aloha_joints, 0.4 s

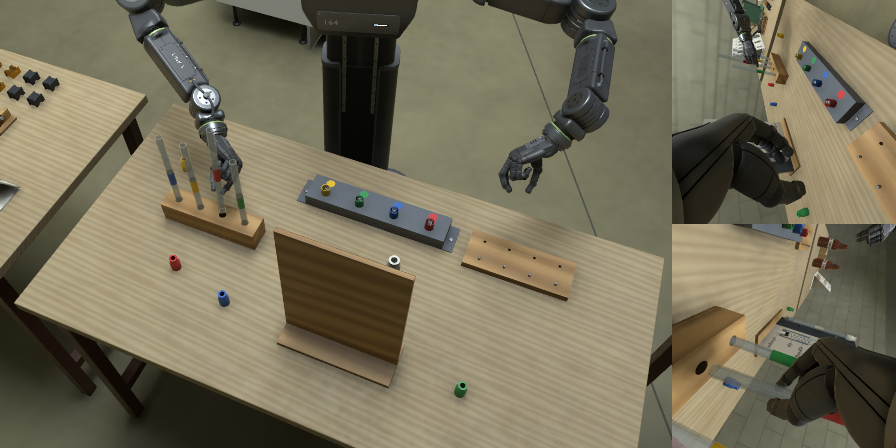R joints 44 79 -81 121 -29 -20 31, 496 -283 155, 83 -24 -50, 28 96 1, 4, tips 12 26 104, 13 48 106, 6 37 57, -8 34 52, -18 33 46. L joints 27 81 -31 99 120 -55 -103, 494 372 232, 54 -2 -84, 4 100 0, 28, tips 13 -19 105, 20 -60 105, 5 -60 106, -8 -34 56, -18 -33 50. Torso joints 809. Base. Camera 1362 63 1287, -57 -5 -82, -9 100 0
[0.470, 1.411, -0.537, 1.722, 2.088, -0.966, -1.804, 0.35, 0.013, -0.019, 0.105, 0.020, -0.060, 0.105, 0.005, -0.060, 0.106, -0.008, -0.034, 0.056, -0.018, -0.033, 0.050, 0.777, 1.386, -1.409, 2.108, -0.504, -0.348, 0.535, 0.05, 0.012, 0.026, 0.104, 0.013, 0.048, 0.106, 0.006, 0.037, 0.057, -0.008, 0.034, 0.052, -0.018, 0.033, 0.046, 0.809, 0.000, 0.000, 0.000]

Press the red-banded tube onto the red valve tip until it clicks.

[0.471, 1.410, -0.537, 1.721, 2.087, -0.966, -1.803, 0.35, 0.013, -0.019, 0.105, 0.020, -0.060, 0.105, 0.005, -0.060, 0.106, -0.008, -0.034, 0.055, -0.018, -0.032, 0.049, 0.819, 1.326, -1.445, 2.278, -0.368, -0.453, 0.384, 0.00, 0.013, 0.034, 0.103, 0.014, 0.041, 0.104, 0.006, 0.037, 0.056, -0.008, 0.034, 0.050, -0.018, 0.034, 0.046, 0.809, 0.000, 0.000, 0.000]
